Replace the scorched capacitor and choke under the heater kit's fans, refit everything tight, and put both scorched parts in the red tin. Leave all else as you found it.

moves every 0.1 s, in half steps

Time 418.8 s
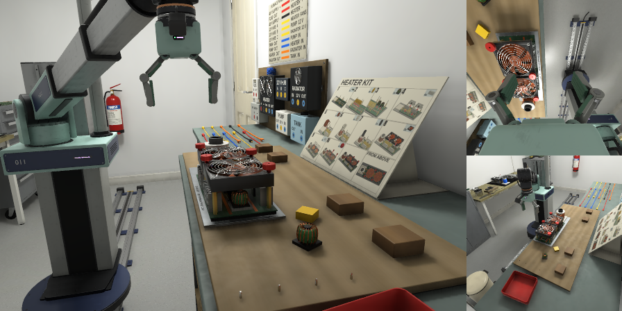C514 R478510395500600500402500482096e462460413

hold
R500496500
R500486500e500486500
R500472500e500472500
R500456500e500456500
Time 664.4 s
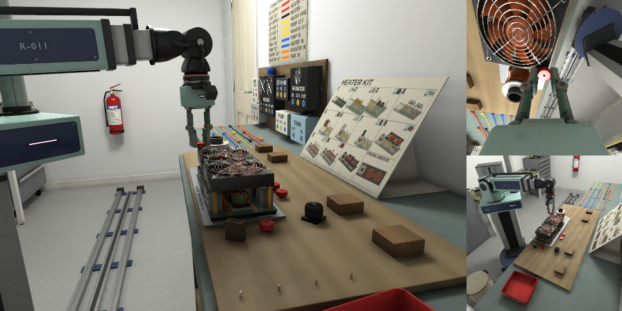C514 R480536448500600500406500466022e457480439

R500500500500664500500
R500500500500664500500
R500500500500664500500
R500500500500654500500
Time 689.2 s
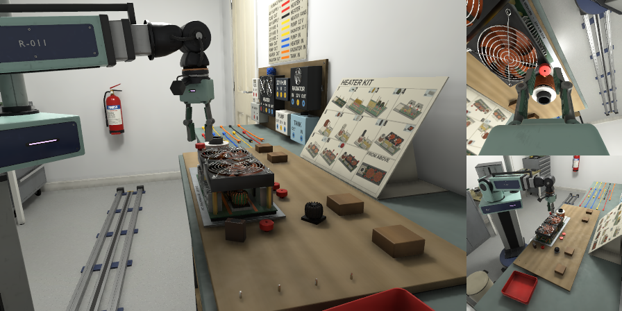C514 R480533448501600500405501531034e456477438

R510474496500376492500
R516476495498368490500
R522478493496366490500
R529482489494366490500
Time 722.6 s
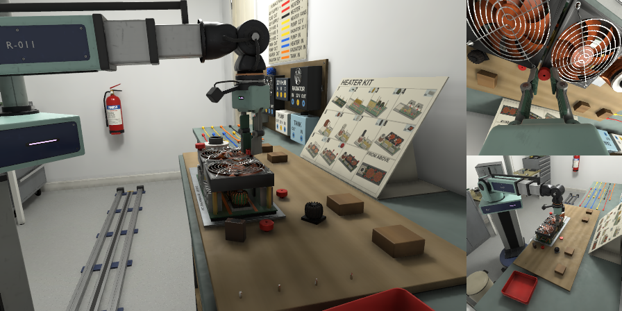C514 R510537428500600500445500583022e486480423

R500500500500562500500
R500500500500538500500
hold
hold
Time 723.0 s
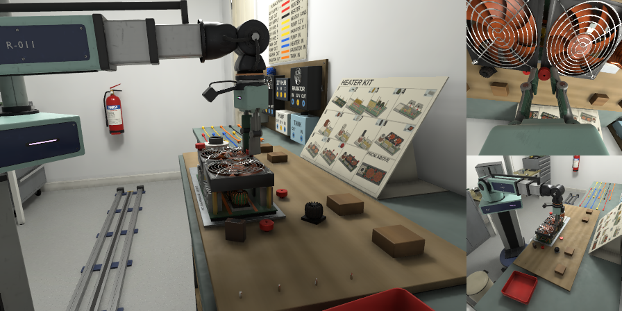C514 R510537427500600500463500593022e486480423

hold
hold
R500500500500502500512
hold
hold
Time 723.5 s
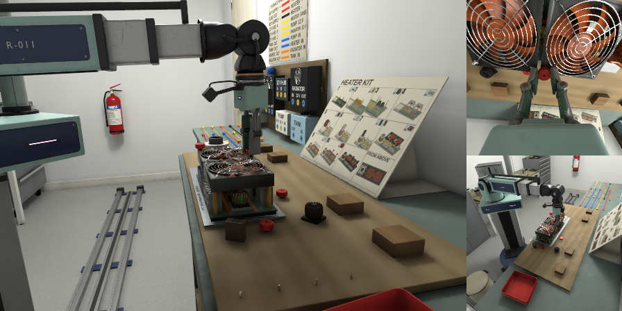C514 R510537427500600500464500593022e486480423

hold
R500498500
R500488500500498500500
R500476500500492498500
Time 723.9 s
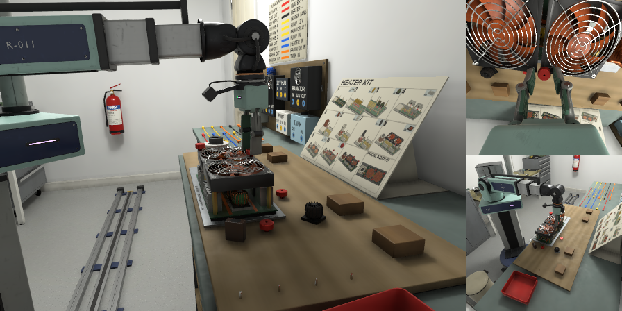C514 R510536427500600500464500593034e486480423

R502470500500468496500
R504468498500438494500
R508470496498406492500
R514470495498386490500
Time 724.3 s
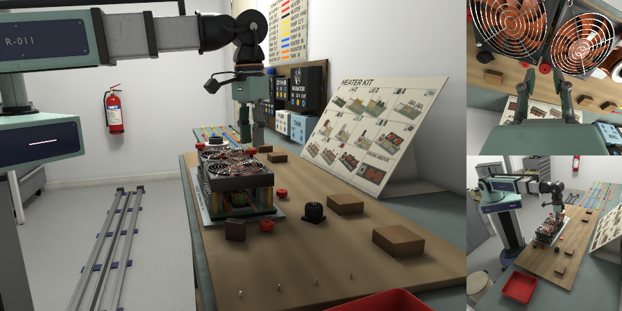C514 R511531427502600500440501580034e485476422

R520476493496374490500
R524482491494370492500
R529488487492368494500
R533494485490368494500
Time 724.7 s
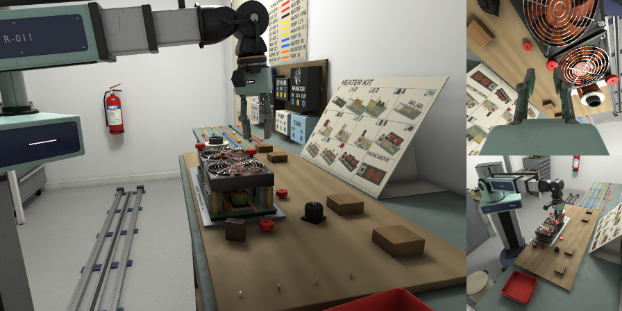C514 R514528426507600501405506531034e486473421

R539504486490368496500
R541514484490370496503
R543526484490370500500
R545540480490370502504
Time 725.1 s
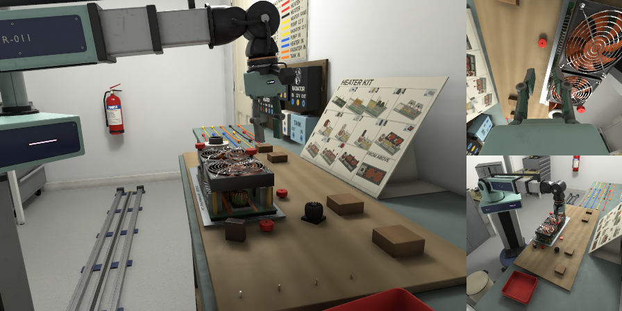C514 R521529424508600502412508453036e491474419

R543564480490370506500
R537588480492370510500
R523594483492370510500
R509586486494370510500
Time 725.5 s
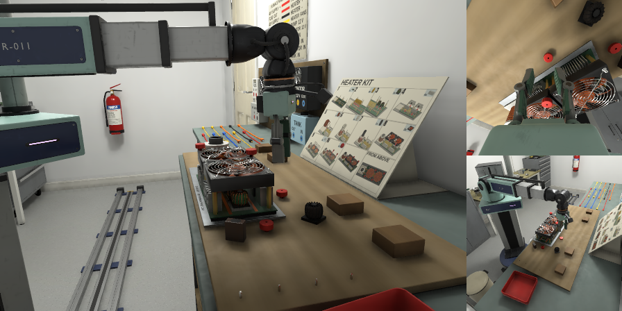C514 R527541420503600501465502406038e500484417

R499566488496374506500
R494546490498382504500
R494530492500402502500
R496518496500424500500
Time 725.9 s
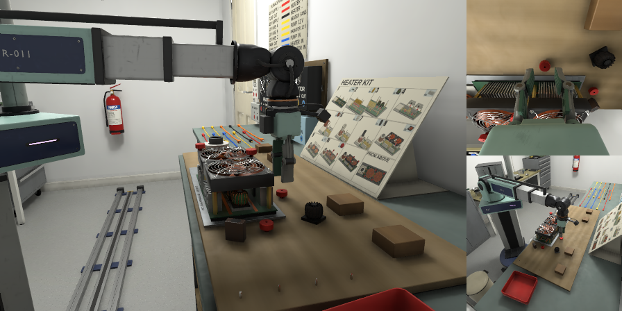C514 R527550419500600500523500403038e502492416

R496510498500452500500
R498504498500474500500
hold
R500500500
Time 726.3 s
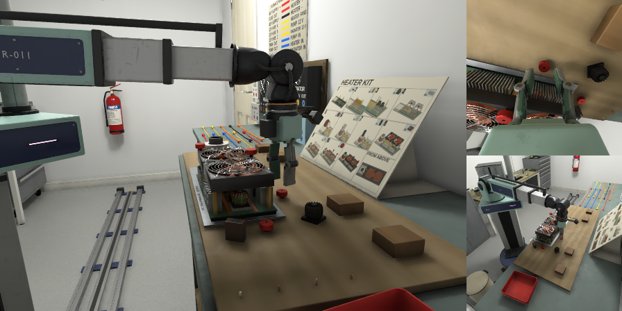C514 R526552418500600500549500413038e501493415

hold
hold
R500512500
R500526500
R500538500
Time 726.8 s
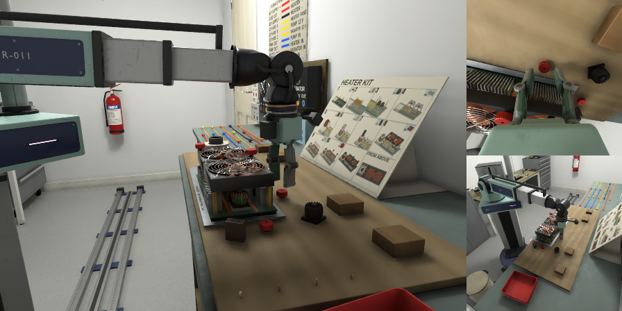C514 R526553418500600500549500413038e501494416

R500540500
R500530500
R500518500
R500508500
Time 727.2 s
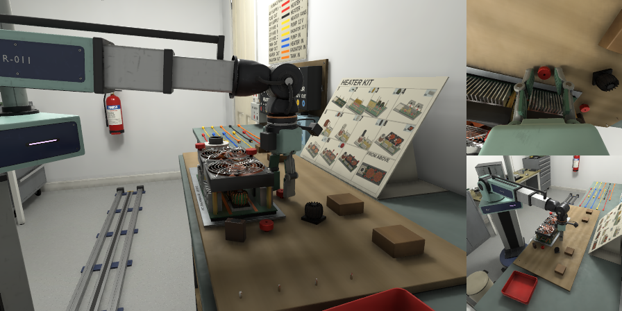C514 R526558418500600500549500413038e501499416

hold
R500502500500500500476
R500500500
hold
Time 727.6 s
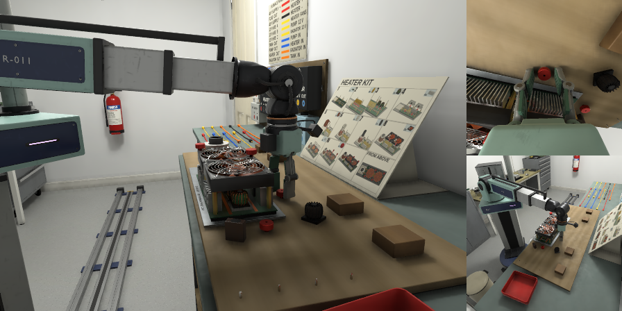C514 R526559418500600500549500413037e501499416

hold
hold
hold
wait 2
R500486500500496500500
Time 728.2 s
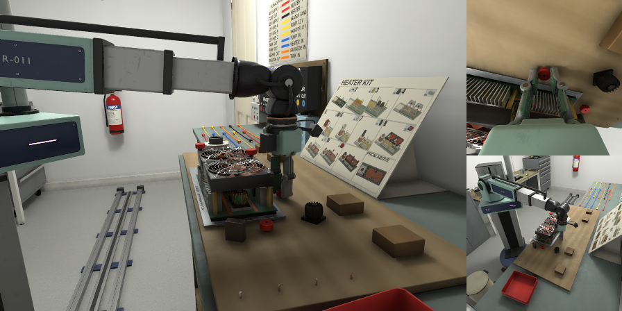C514 R526559418500600500549500413022e501499416

R502468500500490498500
R502438500500466494500
R502412502498438490500
R498394504497406488500
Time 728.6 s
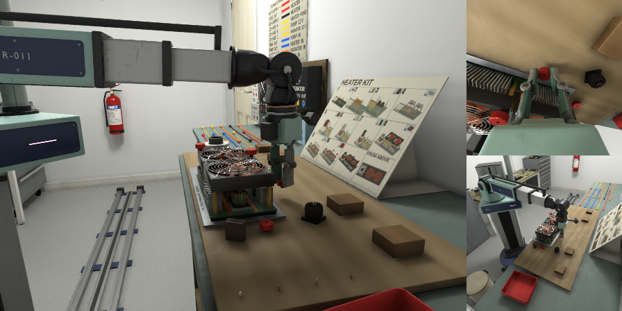C514 R526553418502600500558499418022e500492415

R492386508495384488500
R470388509493370488500
R442394507490364490500
R408406504488360489500
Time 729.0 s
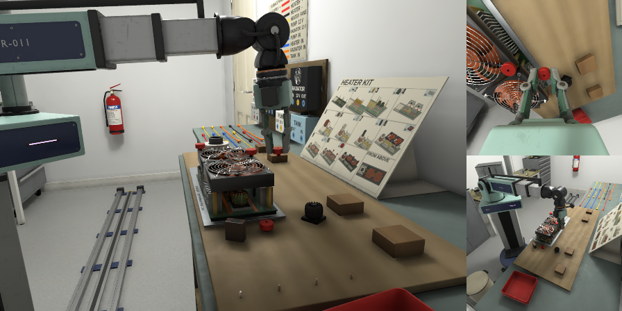C514 R524535419508600501594492468022e493477416

R382420501486360491500
R368440496484360493500
R364460492484360495500
R374486490484360501500
